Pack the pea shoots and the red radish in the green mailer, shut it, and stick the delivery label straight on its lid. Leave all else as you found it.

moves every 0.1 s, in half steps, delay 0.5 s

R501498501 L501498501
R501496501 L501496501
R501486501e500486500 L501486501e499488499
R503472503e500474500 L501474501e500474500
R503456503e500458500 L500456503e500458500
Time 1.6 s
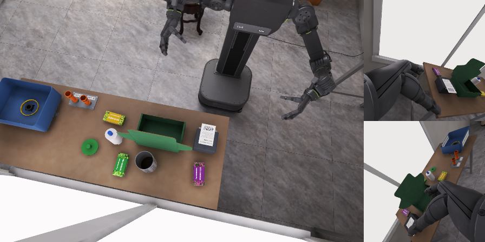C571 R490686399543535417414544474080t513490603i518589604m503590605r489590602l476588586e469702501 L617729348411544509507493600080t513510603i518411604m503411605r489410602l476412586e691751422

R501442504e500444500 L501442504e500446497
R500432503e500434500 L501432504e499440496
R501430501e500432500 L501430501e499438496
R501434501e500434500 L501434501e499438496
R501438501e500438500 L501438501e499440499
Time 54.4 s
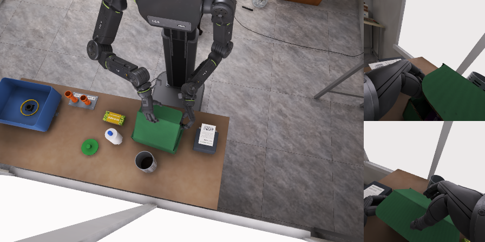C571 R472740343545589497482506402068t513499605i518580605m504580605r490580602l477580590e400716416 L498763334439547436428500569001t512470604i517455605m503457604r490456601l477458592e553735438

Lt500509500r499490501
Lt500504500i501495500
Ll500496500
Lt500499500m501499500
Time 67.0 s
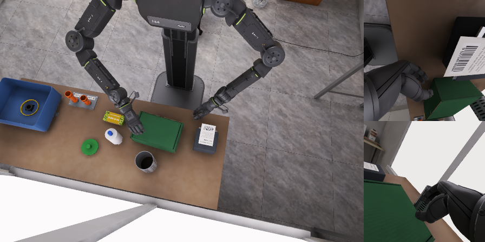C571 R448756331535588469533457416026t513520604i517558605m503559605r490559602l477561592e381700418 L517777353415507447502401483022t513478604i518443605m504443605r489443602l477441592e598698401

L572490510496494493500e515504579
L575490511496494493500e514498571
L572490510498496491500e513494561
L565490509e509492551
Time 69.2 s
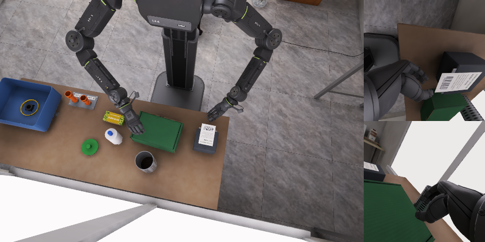C571 R448756330535589469533458416026t513520604i517558605m503559605r490559602l477561592e382700418 L537774346419512443496401485022t513478604i518443605m504443605r489443602l477441592e600706425

Lt500496500i500503500m500505500r500504500l500505500
hold
Li500503500m500505500r500504500
Lt500497500i500504500m500505500r500504500l500505500
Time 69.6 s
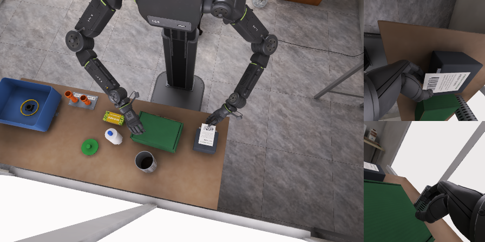C571 R448756331535588469533457416026t513520604i517558605m503559605r490559602l477561592e382700418 L536774339419512442496401485022t513478604i518443605m504443605r489443602l477441592e597709421

Lt500497500m500505500r500504500l500505500
Lt500497500i500504500m500505500r500504500l500505500
Lt500497500i500504500m500505500r500504500l500505500
Lt500496500i500504500m500505500r500504500l500505500
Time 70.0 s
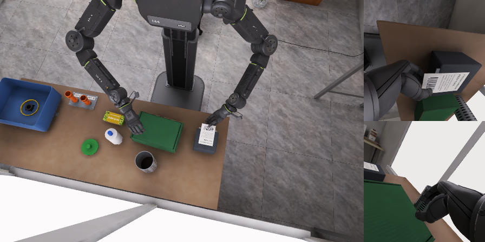C571 R448756331535588469533458416026t513520604i517558605m503559605r490559602l477561592e382700418 L536774339419512442496401485015t513475604i518446605m504448605r489447602l477445592e597709421

Li500504500m500505500r500505500l500505500
Lt500496500i500504500r500505500
Lt500496500i500504500
Lt500501500i500504500
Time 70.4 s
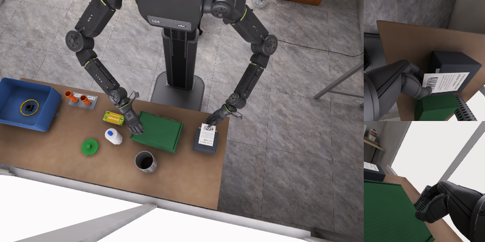C571 R448756331535588469533457416026t513520604i517558605m503559605r490559602l477561592e382700418 L536774339419512442496401485006t513471604i518450605m504454605r489452602l477451592e597709421

Lt500496499i500501500m500502499r500504500l500504500
Lt500494498i499501499
L500492508
L503480521t500493498i500501499m500504499r500502500
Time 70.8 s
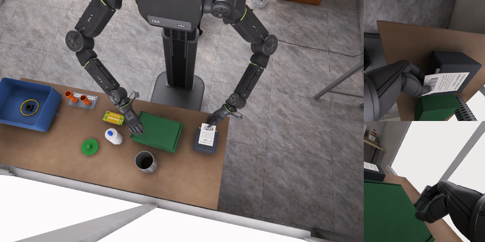C571 R448756331535588469533457416026t513520604i517558605m503559605r490559602l477561592e382700418 L536774339419512442496401485000t513469605i518455605m504457606r489457602l477456592e597709421

L506460530m500504498
L504436531t500495499m500505498
L489412521i500503499
L463398510m500502499
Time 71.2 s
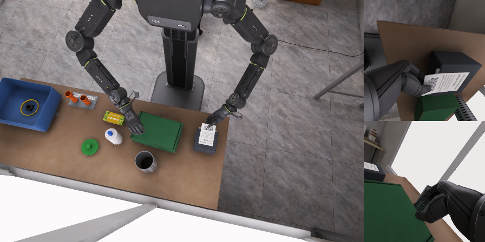C571 R448756331535588469533458416026t513520604i517558605m503559605r490559602l477561592e382700418 L536774339419512442496401485000t513468604i517457605m504457606r489461602l477460592e597709421

L428404501500504500500t500495498
L393426498501504501500
L367448497501506501500e443580485
L353464499e407618496
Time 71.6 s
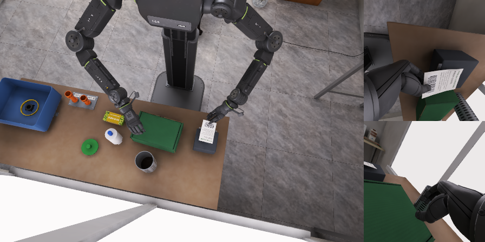C571 R448756331535588469533457416026t513520604i517558605m503559605r490559602l477561592e382700418 L536766343419512442496401485000t513467605i518456605m503459606r489462602l477460592e602701423

L347470499500504500500e375636503
L347472499500504500500e348636506
L346474497500504500500e330624503
L347478499503506500500e316606503
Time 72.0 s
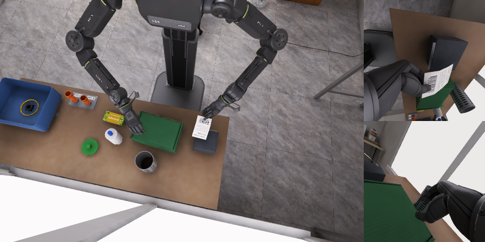C571 R448756331535589469533458416026t513520604i517558605m503559605r490559602l477561592e382700418 L523754343418513444496401484000t513467604i518456605m503459606r489462602l477460592e601702420

L350494499e317582501
L356518499503506500500e333558498
L375544500
L404560501501504499500
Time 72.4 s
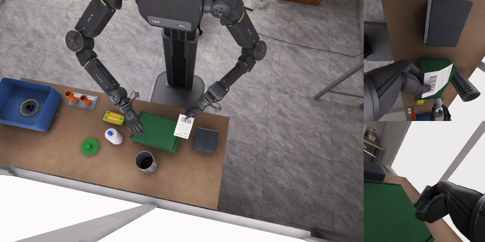C571 R448756331535588469533458416026t513520604i517558605m503559605r490559602l477561592e381700418 L502750342417513446495401484000t513467604i518456605m503459606r489462602l477460592e587718420

L436554501
L467538503
hold
hold
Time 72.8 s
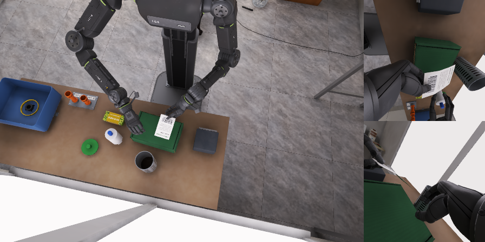C571 R448756331535588469533457416026t513520604i517558605m503559605r490559602l477561592e381700418 L476751342415513449495402483000t513467604i518456605m503459606r489462602l477460592e555734421

hold
hold
hold
hold
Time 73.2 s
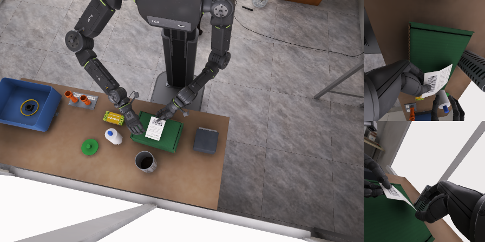C571 R448756331535588469533457416026t513520604i517558605m503559605r490559602l477561592e381700418 L468758342415514449494402483000t513467604i518456605m503459606r489462602l477460592e548735421

hold
L504500499
hold
hold
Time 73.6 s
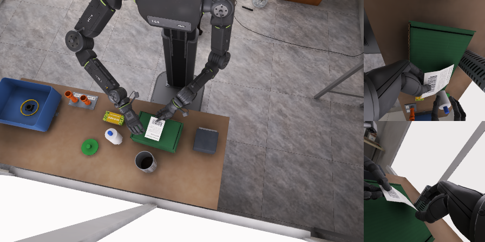C571 R448756331535588469533457416026t513520604i517558605m503559605r490559602l477561592e381700418 L468758342415514449494402482000t513467604i518456605m503459606r489462602l477460592e548735421

hold
hold
R513500494 L503504503500496500500
R528502483500498500500 L504508504500494500500
R548506470 L505514506500492500500
